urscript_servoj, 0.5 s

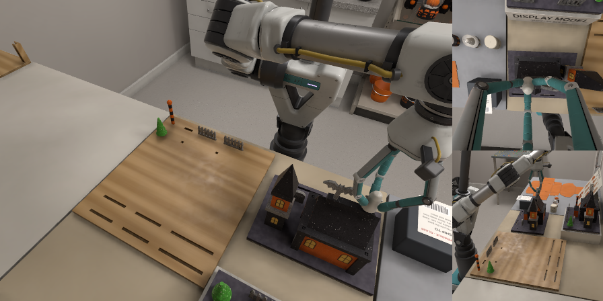R joints 141 -11 -93 57 -56 99 6, 488 244 225, 4 1 -100, -44 -90 -3, 20, tips 0 -16 199, 15 8 199, -14 8 199. Torso joints 169. Base. Camera 857 118 651, -61 -30 -74, -46 89 1
servoj([2.4679, -0.1877, -1.6286, 1.0002, -0.9751, 1.7334, 0.1130])
rq_move(227)
set_thumb([0.000, -0.016, 0.199])
set_index([0.015, 0.008, 0.199])
set_middle([-0.014, 0.008, 0.199])
set_torso([0.169])
set_base([0.000, 0.000, 0.0000])

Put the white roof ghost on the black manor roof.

servoj([2.4550, -0.1828, -1.6331, 1.0223, -0.9826, 1.7166, 0.1239])
rq_move(248)
set_thumb([0.000, -0.005, 0.196])
set_index([0.001, 0.001, 0.194])
set_middle([0.000, 0.000, 0.194])
